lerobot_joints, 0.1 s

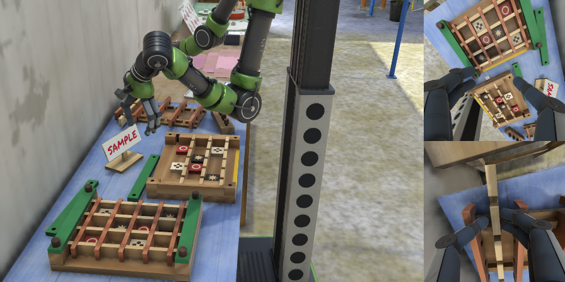R joints 39 24 52 23 -40 144, 544 -558 55, 0 0 -100, -96 27 0, 19, tips 0 -18 145, 12 17 147, -12 18 147. L joints 35 8 126 43 -113 128, 440 389 351, 3 2 -100, 76 -64 1, 59, tips 0 39 146, 12 -38 147, -12 -38 147. Torso joints 809. Base. Camera 287 1548 914, -3 -88 -47, -100 3 1
{"right_j1.pos": 38.9, "right_j2.pos": 23.5, "right_j3.pos": 51.8, "right_j4.pos": 23.2, "right_j5.pos": -40.2, "right_j6.pos": 143.8, "right_grip.pos": 15, "right_thumb_x.pos": 0.0, "right_thumb_y.pos": -18.1, "right_thumb_z.pos": 145.1, "right_index_x.pos": 11.5, "right_index_y.pos": 17.4, "right_index_z.pos": 146.7, "right_middle_x.pos": -11.5, "right_middle_y.pos": 17.5, "right_middle_z.pos": 147.0, "left_j1.pos": 35.4, "left_j2.pos": 8.0, "left_j3.pos": 125.6, "left_j4.pos": 42.7, "left_j5.pos": -112.7, "left_j6.pos": 128.3, "left_grip.pos": 47, "left_thumb_x.pos": 0.0, "left_thumb_y.pos": 38.8, "left_thumb_z.pos": 145.7, "left_index_x.pos": 11.5, "left_index_y.pos": -37.7, "left_index_z.pos": 146.7, "left_middle_x.pos": -11.5, "left_middle_y.pos": -37.7, "left_middle_z.pos": 146.7, "t1.pos": 809.4, "forward.pos": 0.0, "left.pos": 0.0, "turn_left.pos": 0.0}

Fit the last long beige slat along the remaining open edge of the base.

{"right_j1.pos": 38.9, "right_j2.pos": 23.6, "right_j3.pos": 51.4, "right_j4.pos": 23.4, "right_j5.pos": -39.9, "right_j6.pos": 143.6, "right_grip.pos": 14, "right_thumb_x.pos": 0.0, "right_thumb_y.pos": -16.8, "right_thumb_z.pos": 145.7, "right_index_x.pos": 11.5, "right_index_y.pos": 15.1, "right_index_z.pos": 146.8, "right_middle_x.pos": -11.5, "right_middle_y.pos": 15.1, "right_middle_z.pos": 146.9, "left_j1.pos": 35.4, "left_j2.pos": 8.0, "left_j3.pos": 125.6, "left_j4.pos": 42.7, "left_j5.pos": -112.7, "left_j6.pos": 128.3, "left_grip.pos": 47, "left_thumb_x.pos": 0.0, "left_thumb_y.pos": 38.7, "left_thumb_z.pos": 145.8, "left_index_x.pos": 11.5, "left_index_y.pos": -38.5, "left_index_z.pos": 146.7, "left_middle_x.pos": -11.5, "left_middle_y.pos": -38.6, "left_middle_z.pos": 146.7, "t1.pos": 809.4, "forward.pos": 0.1, "left.pos": 0.0, "turn_left.pos": 0.0}
